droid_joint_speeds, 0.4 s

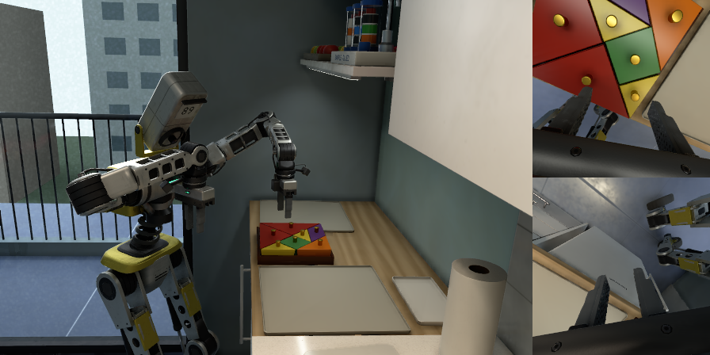R joints 115 48 -87 123 -63 99 -5, 321 -160 222, -1 0 -100, -99 13 1, 31. L joints -45 132 52 111 -64 78 -82, 404 223 169, 1 0 -100, 73 -69 1, 70. Torso joints 421. Base. Camera 1060 -1064 697, -48 84 -27, 87 50 2

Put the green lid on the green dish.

[0.00, 0.00, 0.00, 0.00, 0.00, 0.00, 0.00, 0.72, 0.18, -0.03, 0.06, 0.18, 0.11, 0.08, 0.14, 0.37, 0.000, 0.000, 0.000, 0.000]
